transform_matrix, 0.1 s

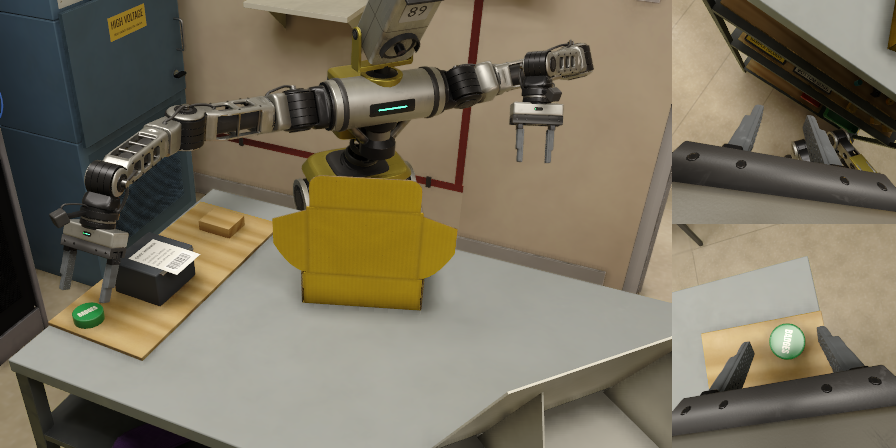R 433 -760 76, 34 -35 -88, -71 -71 1, 81. L 364 239 144, 46 -21 -86, -42 -91 0, 52. Camera 1639 -732 933, -79 30 -54, 35 94 1
right matrix: 0.620 -0.709 0.337 0.433 -0.619 -0.706 -0.346 -0.760 0.483 0.006 -0.876 0.076; gripper: 0.081
left matrix: 0.785 -0.421 0.455 0.364 -0.363 -0.907 -0.213 0.239 0.502 0.002 -0.865 0.144; gripper: 0.052

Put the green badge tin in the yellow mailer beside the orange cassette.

right matrix: 0.619 -0.709 0.339 0.433 -0.619 -0.706 -0.345 -0.760 0.484 0.004 -0.875 0.040
left matrix: 0.785 -0.420 0.455 0.364 -0.363 -0.907 -0.213 0.239 0.502 0.002 -0.865 0.144
